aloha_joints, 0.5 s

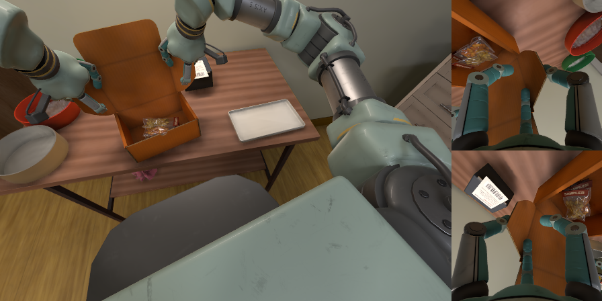R joints 89 35 -69 108 -148 113 104, 582 -130 184, 50 13 -86, -30 95 -3, 51, tips 0 -34 147, 30 17 146, -27 18 146. L joints 94 33 -76 111 -149 115 117, 566 117 183, 51 -5 -86, 17 99 4, 51, tips 0 34 147, 29 -17 147, -27 -18 147. Torso joints 243. Base. Camera 89 -31 486, 49 -24 -83, -44 -90 0
[1.638, 0.569, -1.326, 1.931, -2.597, 1.999, 2.040, 0.36, 0.000, 0.034, 0.147, 0.029, -0.017, 0.147, -0.027, -0.018, 0.147, 1.546, 0.606, -1.197, 1.877, -2.585, 1.967, 1.809, 0.36, 0.000, -0.034, 0.147, 0.030, 0.017, 0.146, -0.027, 0.018, 0.146, 0.243, 0.000, 0.000, 0.000]

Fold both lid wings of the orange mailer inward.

[1.513, 0.574, -1.154, 2.068, -2.693, 1.994, 2.689, 0.37, 0.000, 0.033, 0.146, 0.030, -0.017, 0.147, -0.033, -0.015, 0.147, 1.418, 0.616, -1.016, 2.012, -2.619, 1.935, 2.459, 0.37, 0.000, -0.034, 0.147, 0.030, 0.017, 0.146, -0.031, 0.015, 0.147, 0.239, 0.000, 0.000, 0.000]
